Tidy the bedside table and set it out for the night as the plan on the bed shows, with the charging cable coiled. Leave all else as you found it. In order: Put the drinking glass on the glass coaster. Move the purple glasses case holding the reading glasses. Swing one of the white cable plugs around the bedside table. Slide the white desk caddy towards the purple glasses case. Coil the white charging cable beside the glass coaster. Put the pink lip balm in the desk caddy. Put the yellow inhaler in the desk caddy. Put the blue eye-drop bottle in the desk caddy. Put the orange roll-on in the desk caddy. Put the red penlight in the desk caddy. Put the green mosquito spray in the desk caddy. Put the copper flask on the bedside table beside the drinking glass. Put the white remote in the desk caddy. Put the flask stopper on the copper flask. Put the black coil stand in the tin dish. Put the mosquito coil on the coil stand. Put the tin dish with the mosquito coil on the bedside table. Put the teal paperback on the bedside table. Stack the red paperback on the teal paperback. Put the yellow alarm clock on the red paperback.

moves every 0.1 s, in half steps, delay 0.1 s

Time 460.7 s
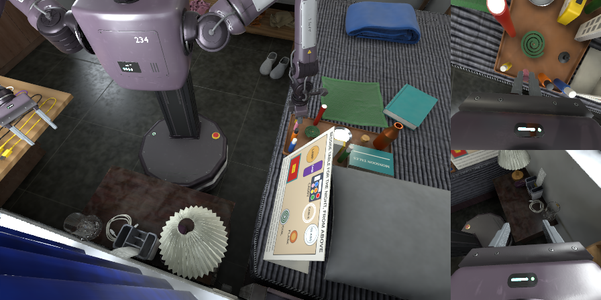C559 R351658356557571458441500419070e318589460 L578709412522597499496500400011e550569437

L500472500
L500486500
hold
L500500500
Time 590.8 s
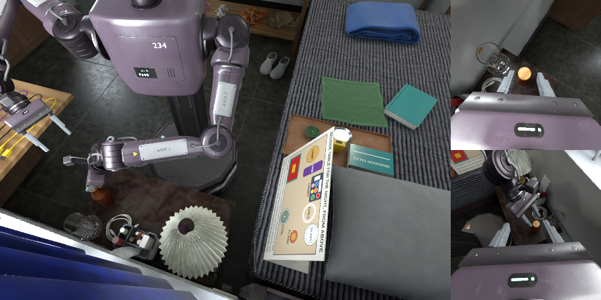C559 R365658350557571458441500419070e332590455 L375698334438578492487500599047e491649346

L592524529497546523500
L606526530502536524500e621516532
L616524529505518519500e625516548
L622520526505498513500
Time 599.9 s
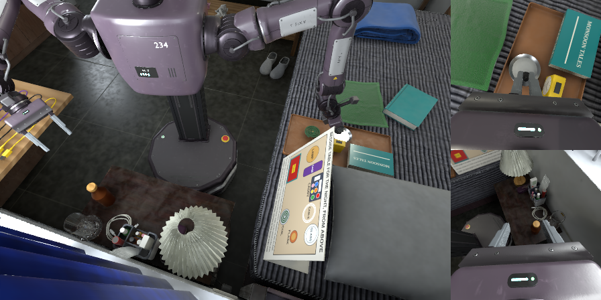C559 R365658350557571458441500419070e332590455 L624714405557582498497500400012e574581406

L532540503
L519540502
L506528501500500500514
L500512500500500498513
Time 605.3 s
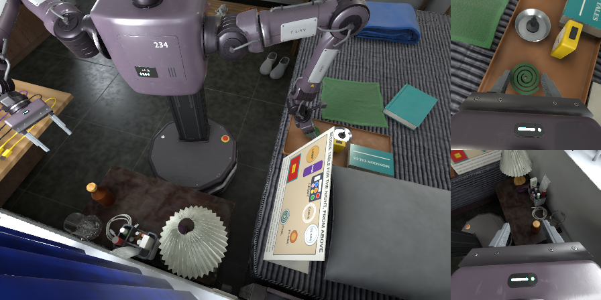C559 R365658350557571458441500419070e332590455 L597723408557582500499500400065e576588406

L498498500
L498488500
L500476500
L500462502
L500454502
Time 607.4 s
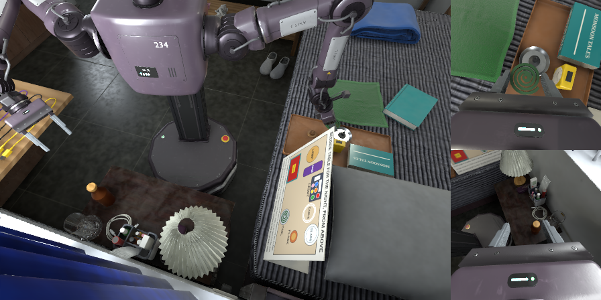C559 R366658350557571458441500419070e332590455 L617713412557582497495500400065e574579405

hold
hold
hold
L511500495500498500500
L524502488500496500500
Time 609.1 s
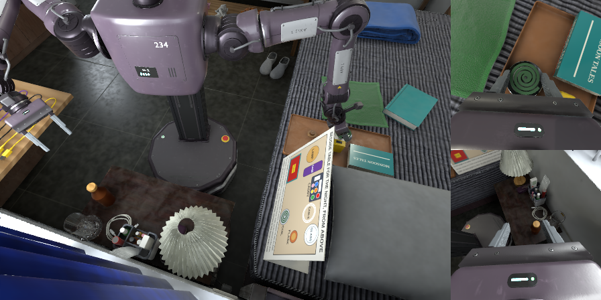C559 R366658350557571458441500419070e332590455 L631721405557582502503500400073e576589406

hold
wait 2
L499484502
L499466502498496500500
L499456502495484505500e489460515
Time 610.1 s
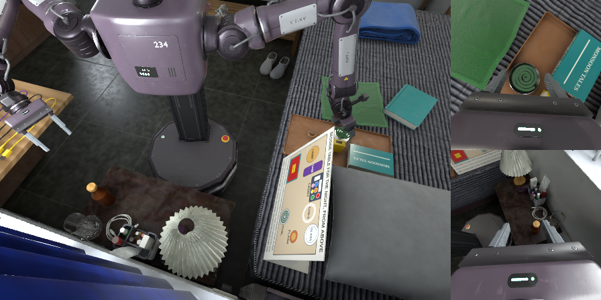C559 R365658350557571458441500419070e332589455 L630712406549587509526495404081e574580409

L499508502494430516500
L499508502497436513500
L497506503500444508500
L496504501501460506500
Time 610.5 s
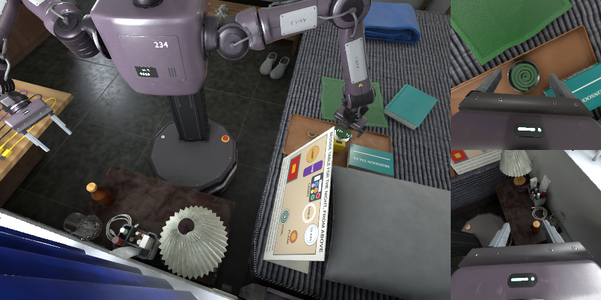C559 R366658350557571458441500419070e332589455 L630713406531592523567496426102e576586409

L498502500503478503500
L499500502502490500500
L499500502500496500500
L500498502500498500500
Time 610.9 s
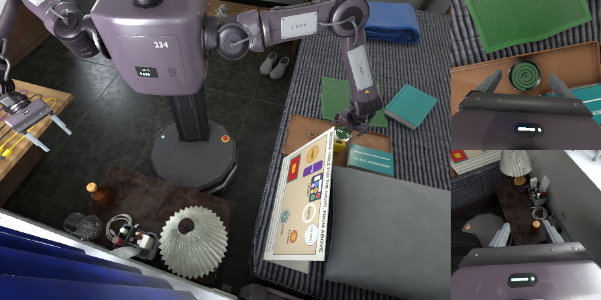C559 R366658350557571458441500419070e332589455 L630715406520593532585500447102e577590408

hold
hold
L498508500
L498522500
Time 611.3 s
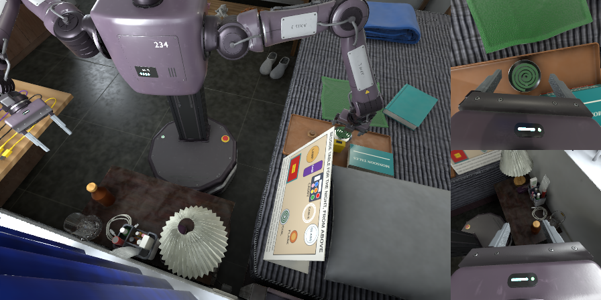C559 R366658350557571458441500419070e332589455 L630715407520593532585500448102e577590408

L498536500
L499542502
L499536502
L500524500
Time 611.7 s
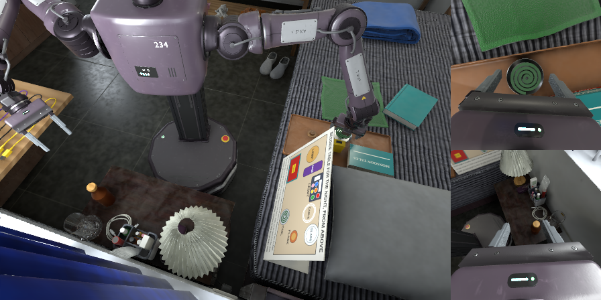C559 R366658350557571458441500419070e332589455 L630721407520593532585500447102e578596406

L500512500
L498502500
hold
L498498500500500500475
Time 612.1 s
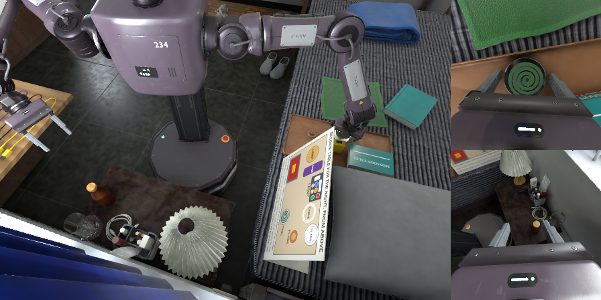C559 R366658350557571458441500419070e332589455 L630726407520593532585500447102e578600405

hold
hold
hold
hold
hold
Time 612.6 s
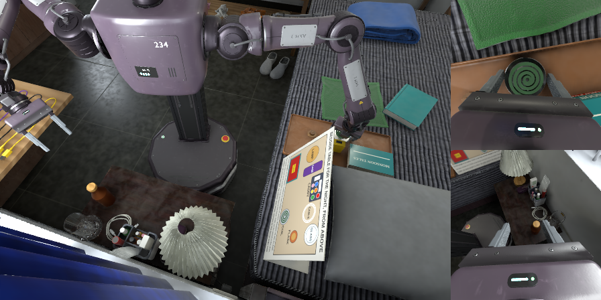C559 R366658350557571458441500419070e332589455 L630726407520593532585500447091e578600405

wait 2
L500496500
L500486500
L500474502
L499460502
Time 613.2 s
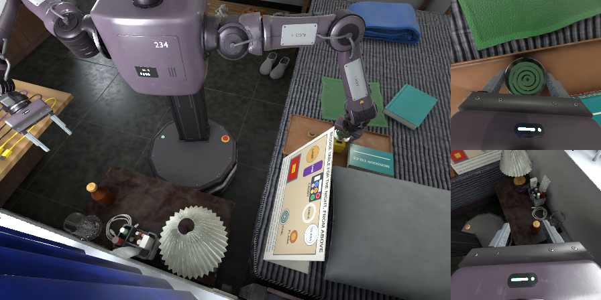C559 R366658350557571458441500419070e332590455 L630724406520593532585500447086e578599405

L498452500
L500458500
L499470502
L499484502
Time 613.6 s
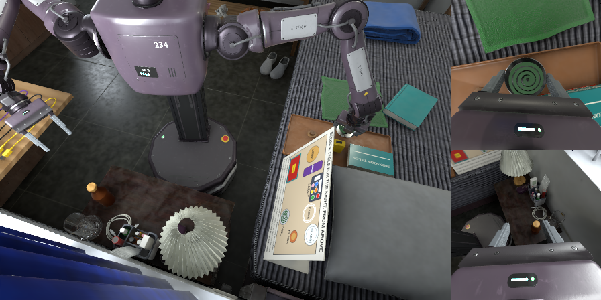C559 R365658350557571458441500419070e332589455 L630716406520593532585500447086e577592407

hold
L500498500
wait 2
L497484503500506500500
L491466506500510500500
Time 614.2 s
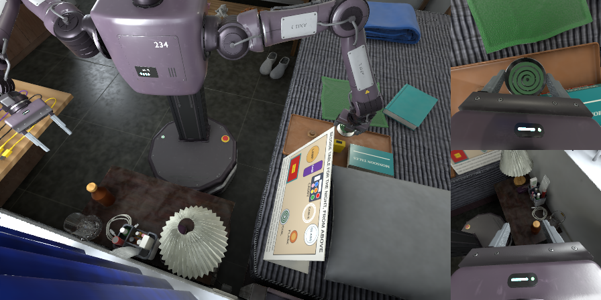C559 R366658350557571458441500419070e332589455 L630715407520593532585500447086e577590408

L479444513
L459432516
L423448506500510500500
L392474489500526500500
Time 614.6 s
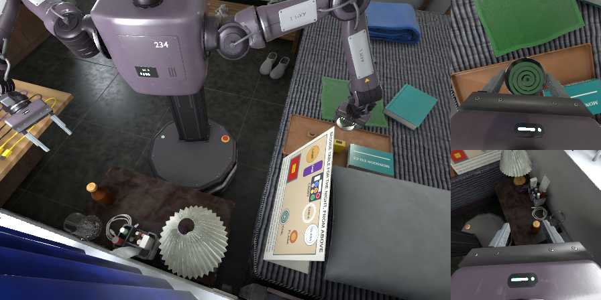C559 R366658350557571458441500419070e332589455 L626706408521593531583500444086e573578411

L381498476500540500500e478460520
L381514469500550500500
L381524467500554502500
L380526465500554502500
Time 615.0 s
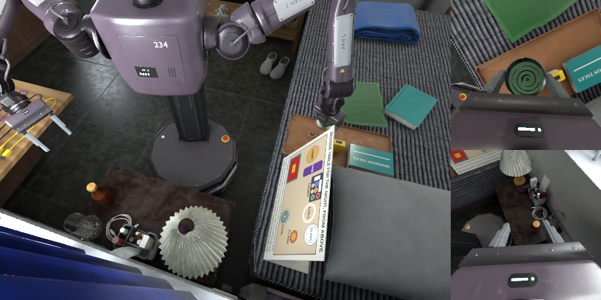C559 R365658350557571458441500419070e332590455 L603702405528593525567499426086e568569415

L382530463500552500500
L382534463500552500500
L384536463498552500500
L384538463498550500500
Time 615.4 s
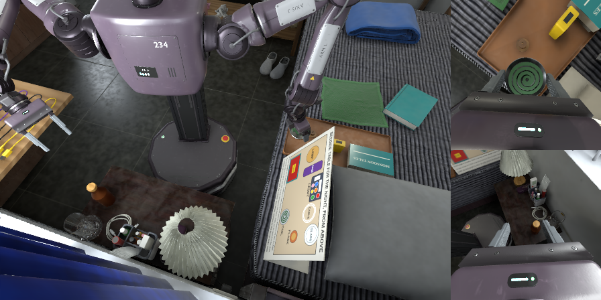C559 R365658350557571458441500419070e332590455 L573709397536593510527500404086e572575411

L385542466500548500500
L383546469500548500500
L382544471500548500500
L383540475500548500500
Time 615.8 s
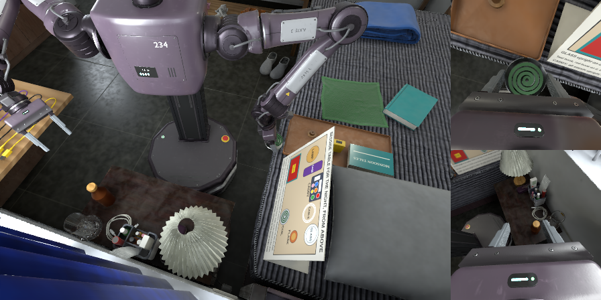C559 R365658350557571458441500419070e332590455 L551717390537593497493500400086e578598404

L381536476498550500500
L379530478500552500500e472616451
L377524477498556500500e453612425
L374520471498560500500e443606426
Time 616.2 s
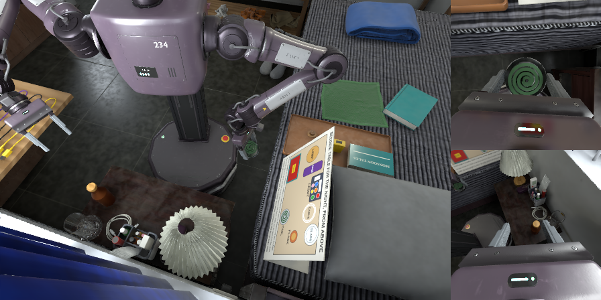C559 R365658350557571458441500419070e332590455 L521727384533593483452501412086e574626397

L372520480500564500500e430598443
L370514482500566500500e426590448
L368508481500566500500e423576453
L366506483500568500500e417566456
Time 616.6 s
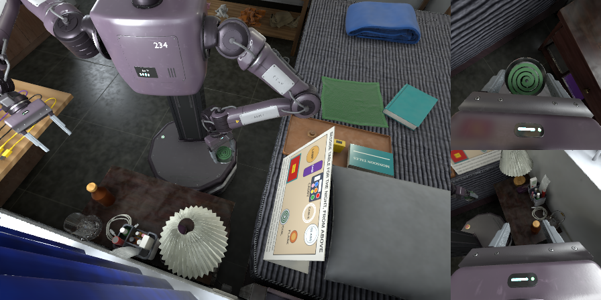C559 R365658350557571458441500419070e332590455 L492731379521593468416500446086e560648383

L366502483500570502500e412556453
L366498481500570502500e410544452
L368494483500570502500
L368492483500572502500
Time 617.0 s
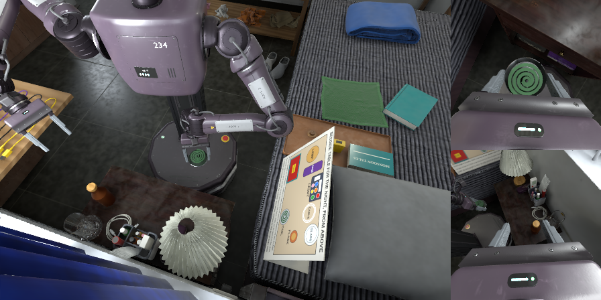C559 R365658350557571458441500419070e332590455 L462732375502593462400501497086e540661373

L368488483500572500500
L370486480500572500500
L373482478500570502500
L377480470502568501500e413450431
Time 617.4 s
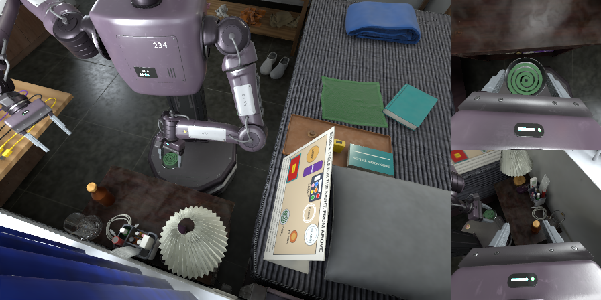C559 R365658350557571458441500419070e332590455 L432730371482593467414501550086e517662359

L391482450502558500500e429450447
L413488429500546502500e448450457
L448508422500530502500
L482532426500514502500
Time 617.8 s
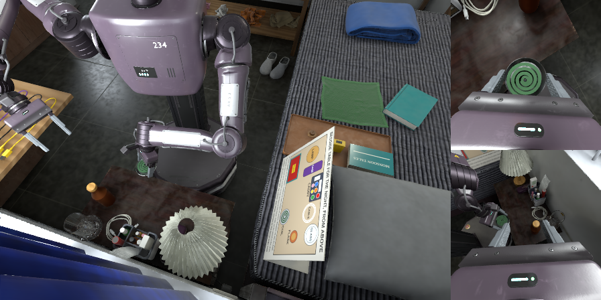C559 R365658350557571458441500419070e332590455 L408727361470593479444501583086e500651347

L498536449500506502500
L502528475500506502500
L504518491
L505510497
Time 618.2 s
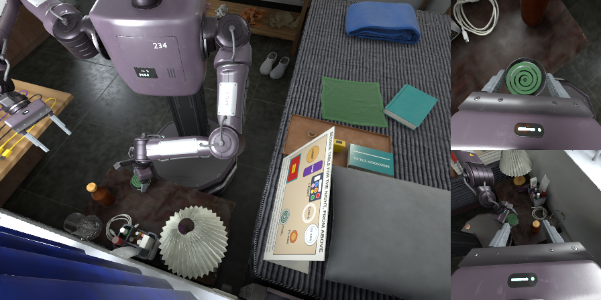C559 R365658350557571458441500419070e332590455 L405734349468593482452500588086e500647344

L504504499500500500500
hold
hold
hold
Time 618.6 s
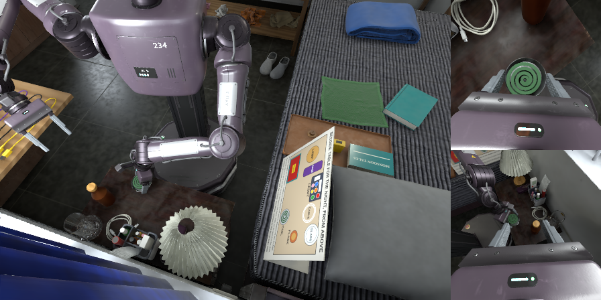C559 R365658350557571458441500419070e332590455 L406736349467593482453500588086e500647344

hold
hold
L502498501
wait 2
L502514500
L502530500
L500532502
L500526502500500502514
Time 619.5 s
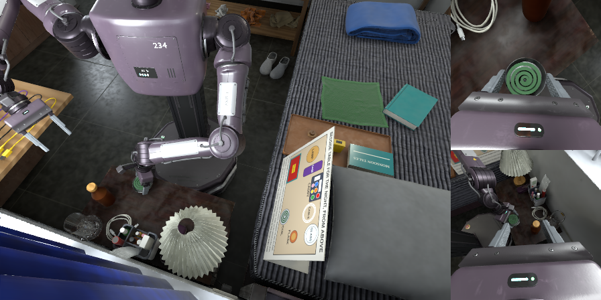C559 R365658350557571458441500419070e332590455 L406739349468593482453500588086e499648345

L500514502499500502511
hold
hold
L502498500
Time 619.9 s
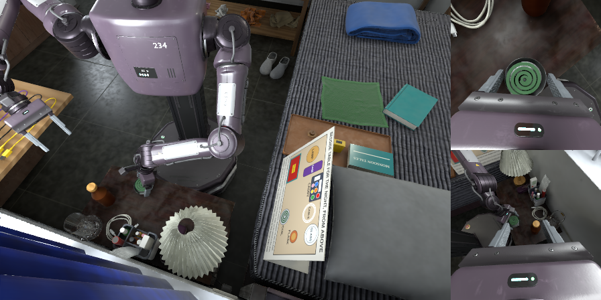C559 R365658350557571458441500419070e332590455 L406743349467593482453500588100e499649346

hold
hold
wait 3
L500484502
L500464502
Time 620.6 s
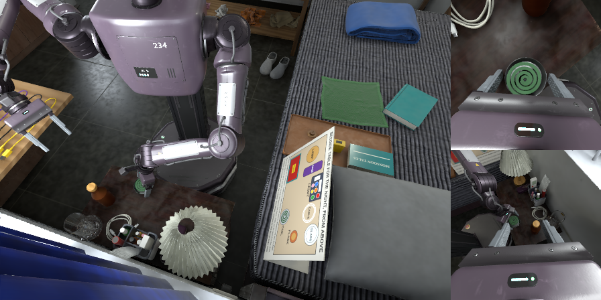C559 R365658350557571458441500419070e332590455 L406743349467593482453500588097e499649346

L507438502502498500500
L517420510505496503500
L550424527515494509500
L587440543526492514512
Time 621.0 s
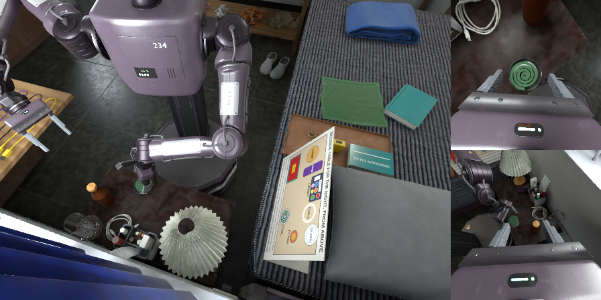C559 R365658350557571458441500419070e332590455 L407730350466592483452498587097e503646344

L609462551536490520500
L616480554539490523500
L619494547534484521500
L622502536530474515500
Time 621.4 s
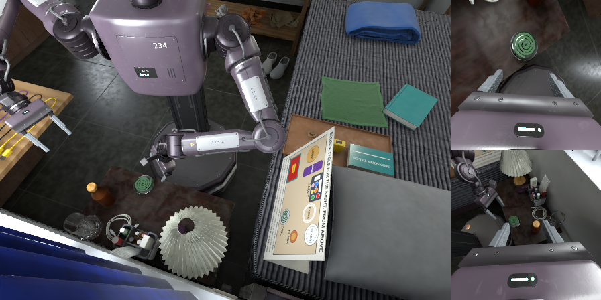C559 R365658350557571458441500419070e332590455 L429721360454589502448471580097e535642349

L626508527526466512500
L629512522519462510500
L628514520516460506500
L628512520514460505500
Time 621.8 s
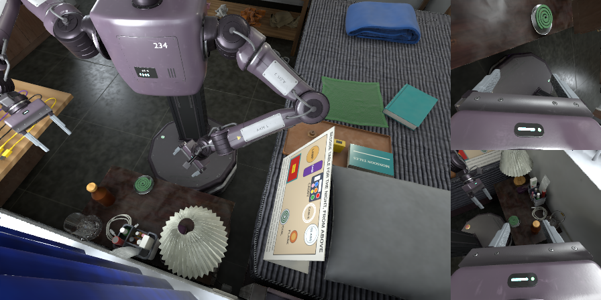C559 R365658350557571458441500419070e332590455 L457722365445583506434452558109e563633372

L628508520509460504500
L627502522507462504500
L626496527507462502500
L627490531506464501500
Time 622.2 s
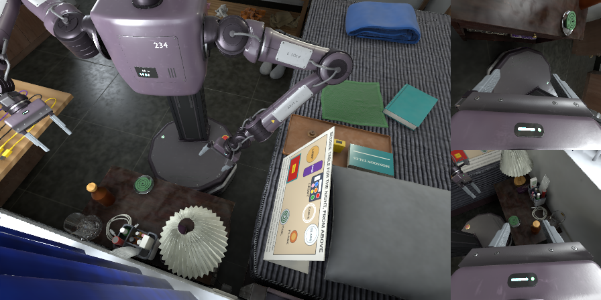C559 R365658350557571458441500419070e332590455 L485724369441581496422446532109e576616395

L624478534506466499500
L620470536506466499500e491410580
L619466541505466497500e480414579
L619464541505468495500e472420571
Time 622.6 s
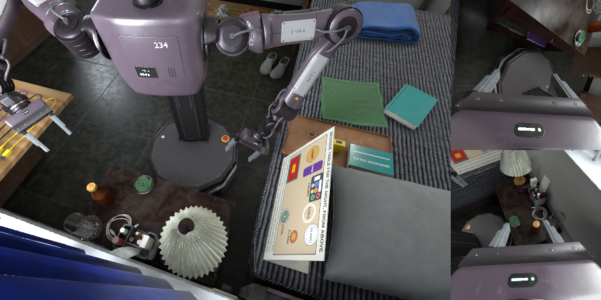C559 R365658350557571458441500419070e332590455 L513719376445582484417445507109e577596414

L617464541504468493500
L619466541506466490500
L623470538506466490500
L625472533507466488500e468460539
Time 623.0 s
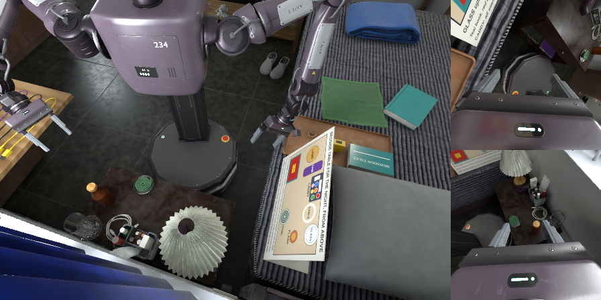C559 R365658350557571458441500419070e332590455 L536712384453585475415449486109e570579428

L630476528506464484500e472470536
L632478519508464482500e478482526
L635482504509462479500e487492515
L635486490507460478500e496502509
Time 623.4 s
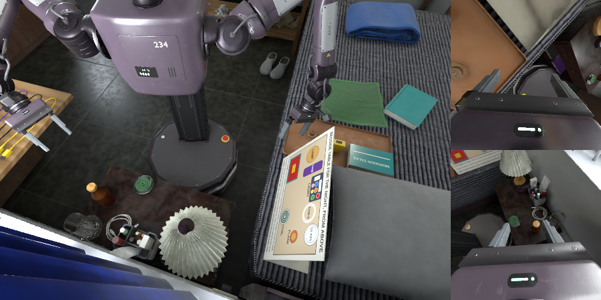C559 R365658350557571458441500419070e332590455 L569706391473591469418461457109e564572435

L635488481508460475500e505512503
L635490471508458473500
L634494465507456469500
L631496462506458468500
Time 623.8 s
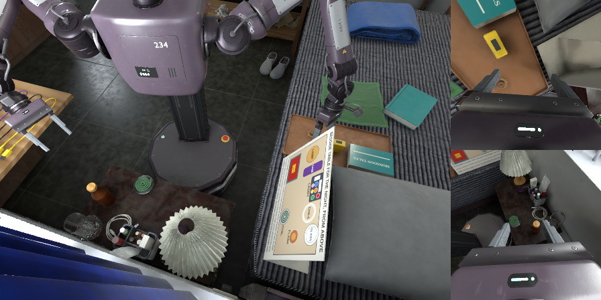C559 R365658350557571458441500419070e332590455 L599703387500595470431478431109e565574436

L631498462504460464500
L624504461501460463500e531548466
L606516464501462469500e532556461
L585526467500468475500
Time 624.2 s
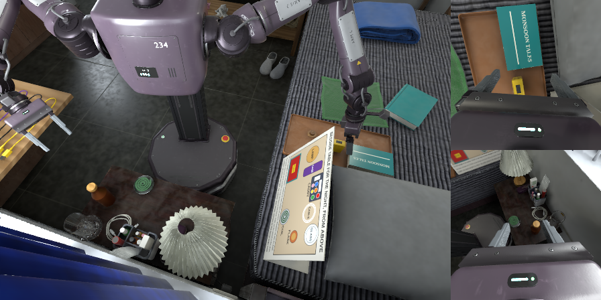C559 R365658350557571458441500419070e332590455 L628703378533592478453496412109e571582429

L554528478500478484500
L526524488500488492500
L511512493499494496500
L503504497
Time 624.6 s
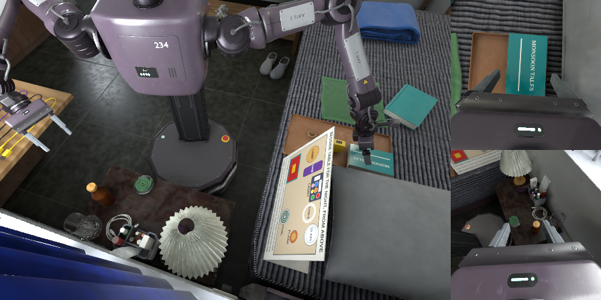C559 R366658350557571458441500419070e332590455 L642709373547587485469500405109e576591420

hold
L499500502
hold
hold
L498498500
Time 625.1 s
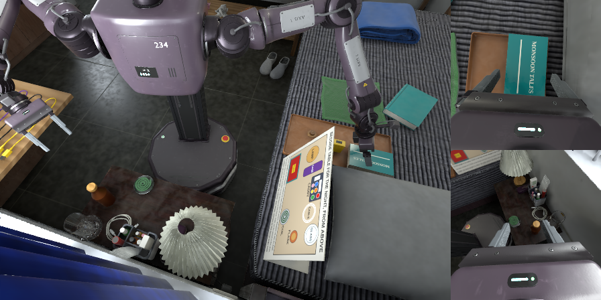C559 R366658350557571458441500419070e332590455 L642710372548587485470500405109e576592419

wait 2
L498498500500498500500
L498502500502498500500
L496508499504500499500
L493512498506500499500
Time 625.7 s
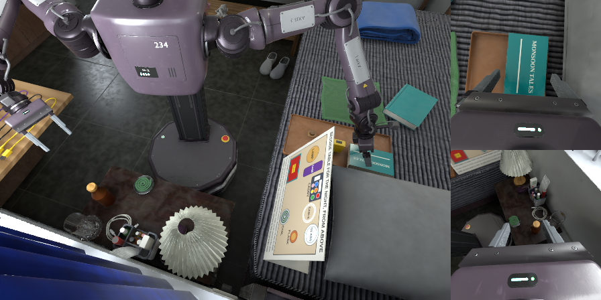C559 R366658350557571458441500419070e332590455 L642710372548587486471501404109e576592419

L493514498506500499500
L493516498507500496500
L496518499507500496500
L498518499506500499500
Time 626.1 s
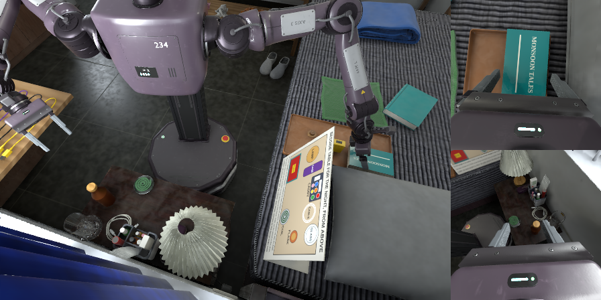C559 R366658350557571458441500419070e332590455 L641714371550586491471507405109e577595416

L500514500
L500510502
L502502510
L500500510498500500500
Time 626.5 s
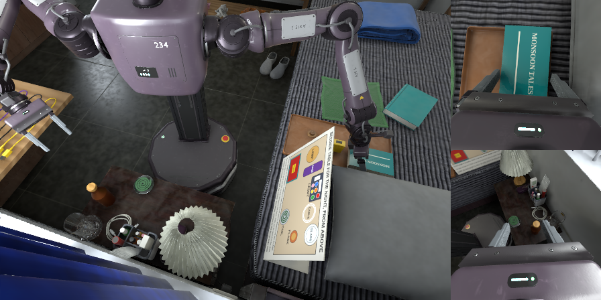C559 R366658350557571458441500419070e332590455 L641717372550586493471509405109e577597413

L499500506494500501500
L499504502490500502500
L500508502488500503500
L500510502490500502500
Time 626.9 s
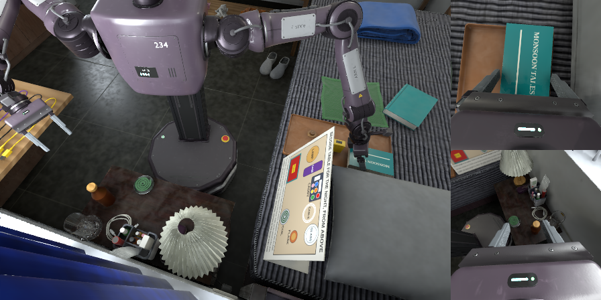C559 R366658350557571458441500419070e332590455 L641718373549587488471503404109e577597414

L498514500
L498512499
hold
L499498502
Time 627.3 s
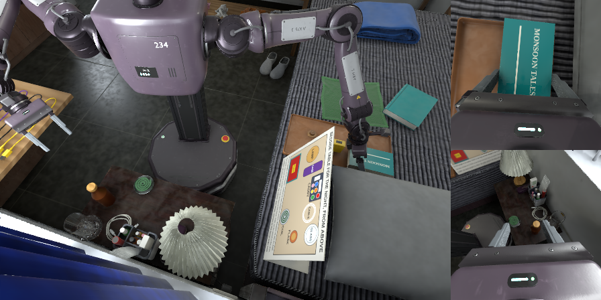C559 R366658350557571458441500419070e332590455 L641721372548587485471500404109e578598413

L499498502500500500489
hold
hold
hold
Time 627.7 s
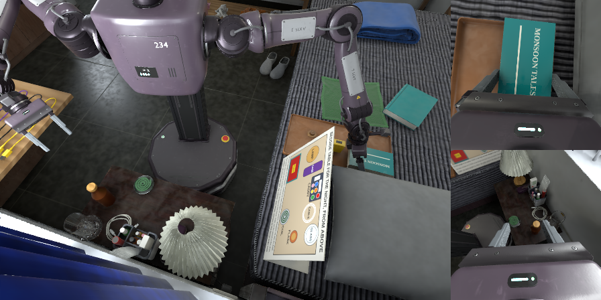C559 R366658350557571458441500419070e332590455 L641721373548587485471500404108e578598413

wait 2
L500496500
L500486500
L500474500
L499460502
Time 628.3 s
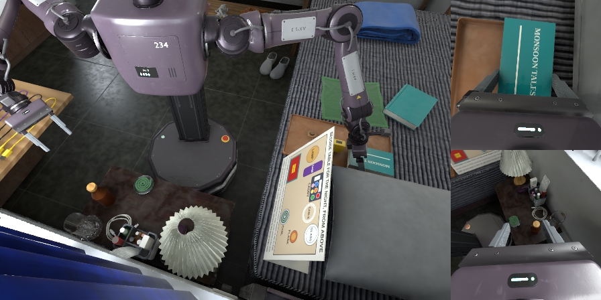C559 R366658350557571458441500419070e332590455 L641721372547587486471500404107e577598413

L496450501
L499454502
L500468500
L500484500
